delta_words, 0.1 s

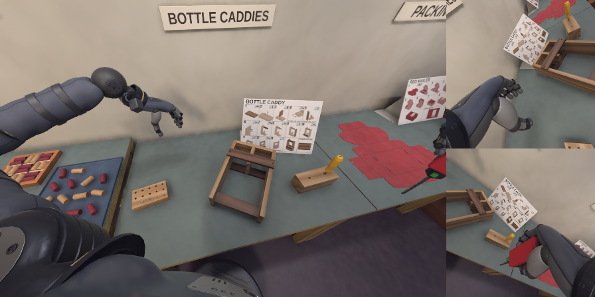R 479 236 195, 0 100 0, -15 0 99, 32, tips -6 22 121, 22 66 124, 6 72 125, -12 76 122, -27 68 109. L -200 359 438, 0 100 0, -75 0 -67, 60, tips 15 -9 124, 21 -84 125, 4 -85 125, -13 -85 122, -28 -87 109. Base. Head 20 47. Camera 672, 0 73 68, 100 0 0

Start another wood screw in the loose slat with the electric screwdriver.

R up 1 near 1 tipaway 0 close 15t513533492i498484495m500488495r500495499l500500500 L right 0 close 1t500501500i500499500m500500500r500500500l500500500 B500500571
